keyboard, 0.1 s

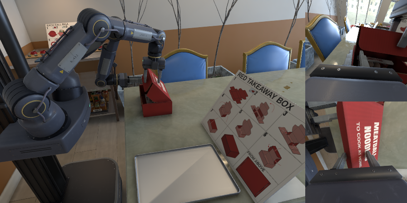R -23 402 868, -14 99 -1, 98 14 14, 62. L -102 447 988, 97 13 19, 20 -6 -98, 20. Base. Camera 571, -3 52 85, 100 5 0

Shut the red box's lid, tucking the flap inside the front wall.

R> x1 L> a5 r6 w19 k1 j3 z40
